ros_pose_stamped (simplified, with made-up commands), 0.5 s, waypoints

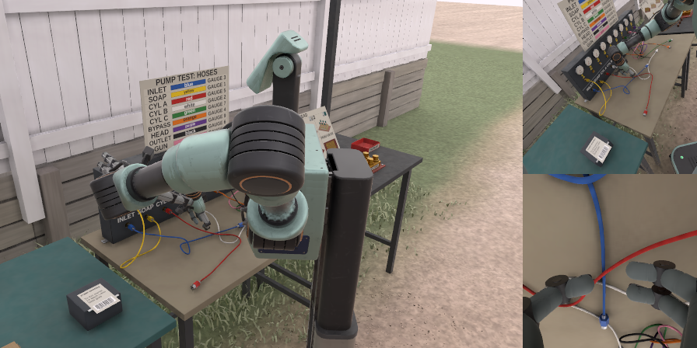R 329 -525 63, -15 -20 -97, 61 -79 6, 28, tips 0 -23 130, 12 22 130, -12 23 130. L 352 99 553, 4 -94 -34, -91 11 -40, 126, tips 0 102 126, 12 -103 129, -12 -103 129. Base. Camera 101 979 981, 0 -91 -42, -100 -1 3
right_pose: {position: {x: 0.3292, y: -0.5247, z: 0.0631}, orientation: {x: 0.940, y: 0.316, z: -0.105, w: 0.070}}
right_gripper: {position: 0.0281}
right_thumb: {thumb_x: 0.0000, thumb_y: -0.0229, thumb_z: 0.1296}
right_index: {index_x: 0.0115, index_y: 0.0221, index_z: 0.1304}
right_middle: {middle_x: -0.0115, middle_y: 0.0225, middle_z: 0.1302}
left_pose: {position: {x: 0.3523, y: 0.0987, z: 0.5531}, orientation: {x: 0.452, y: -0.683, z: 0.490, w: 0.298}}
left_gripper: {position: 0.1261}
left_thumb: {thumb_x: 0.0000, thumb_y: 0.1022, thumb_z: 0.1256}
left_index: {index_x: 0.0115, index_y: -0.1027, index_z: 0.1286}
left_middle: {middle_x: -0.0115, middle_y: -0.1027, middle_z: 0.1286}
base: {forward: 0.0000, left: 0.0000, turn_left: 0.000}

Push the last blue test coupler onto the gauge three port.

right_pose: {position: {x: 0.3166, y: -0.5165, z: 0.0563}, orientation: {x: 0.957, y: 0.261, z: -0.109, w: 0.066}}
right_gripper: {position: 0.0280}
right_thumb: {thumb_x: 0.0000, thumb_y: -0.0228, thumb_z: 0.1296}
right_index: {index_x: 0.0115, index_y: 0.0225, index_z: 0.1305}
right_middle: {middle_x: -0.0115, middle_y: 0.0229, middle_z: 0.1303}
left_pose: {position: {x: 0.3522, y: 0.0987, z: 0.5532}, orientation: {x: 0.453, y: -0.682, z: 0.490, w: 0.299}}
left_thumb: {thumb_x: 0.0000, thumb_y: 0.1019, thumb_z: 0.1253}
left_index: {index_x: 0.0115, index_y: -0.1026, index_z: 0.1284}
left_middle: {middle_x: -0.0115, middle_y: -0.1026, middle_z: 0.1284}
base: {forward: 0.0001, left: 0.0000, turn_left: 0.000}
